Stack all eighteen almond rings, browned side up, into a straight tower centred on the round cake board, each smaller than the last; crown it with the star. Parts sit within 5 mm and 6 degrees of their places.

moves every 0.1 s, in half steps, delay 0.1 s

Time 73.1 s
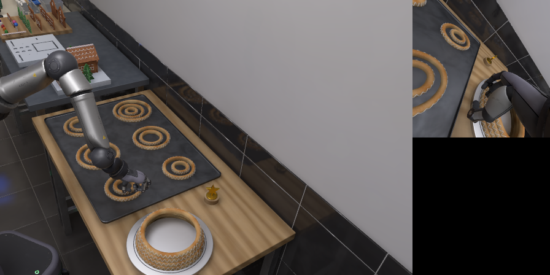C536 R457731483501600500596499528019t514517590i514562591m505536562r492534555e401630506

R454504646502472501500
R455504644500474500500
R455504644500474500500
R455504644500474500500
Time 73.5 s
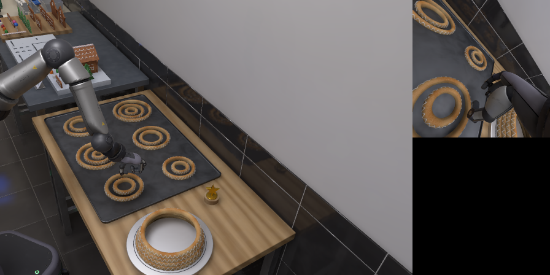C536 R450732506500600500591500542019t514517590i514562591m505536562r492534555e397626516

R454506646500472500500
R454506646500472500500
R455508644500472500500
R455508644502474501500
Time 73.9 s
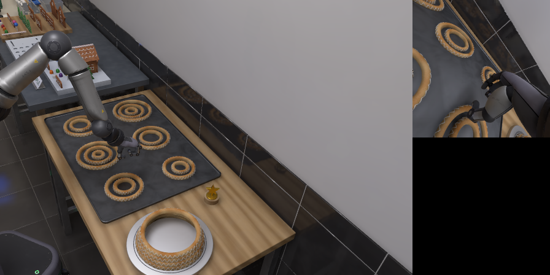C536 R444733529500600500583500555019t514517590i514562591m505536562r492534555e392625526

R455510644502474501500
R455510644502474501500
R455510644500472500500
R453510643500472500500
